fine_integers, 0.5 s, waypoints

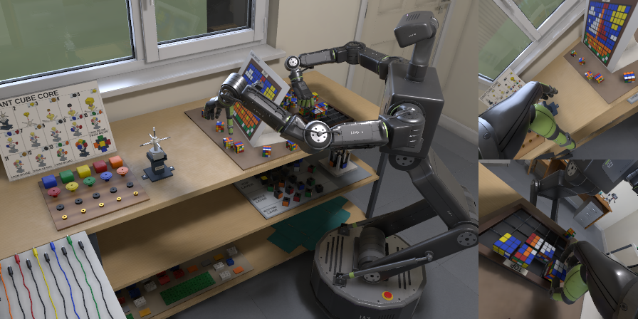R 415 -330 56, -1 0 -100, -70 71 1, 18, tips 17 24 106, 18 70 108, 6 45 63, -10 42 56, -22 42 51. L 652 254 271, 0 -1 -100, -67 74 -1, 96, tips 15 12 123, 21 -106 124, 4 -106 125, -13 -107 122, -28 -104 102. Base. Camera 289 1567 1086, 18 -80 -58, -97 -24 3
41517,-33011,5562,11930,-28973,-52,1818,1697,2429,10648,1765,6976,10751,643,4518,6256,-1010,4237,5598,-2195,4171,5063,65168,25350,27149,-11362,29285,-135,9600,1510,1198,12309,2108,-10566,12424,401,-10619,12530,-1251,-10689,12155,-2812,-10438,10221,0,0,0

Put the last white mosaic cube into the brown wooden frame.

41535,-33015,3944,11945,-28983,-40,316,1784,3509,10260,1901,5977,10379,646,4520,6247,-1021,4256,5587,-2136,4125,5088,65164,25376,27142,-11363,29286,-145,9600,1510,1197,12310,2108,-10565,12424,401,-10619,12530,-1251,-10689,12154,-2812,-10438,10221,9,11,1
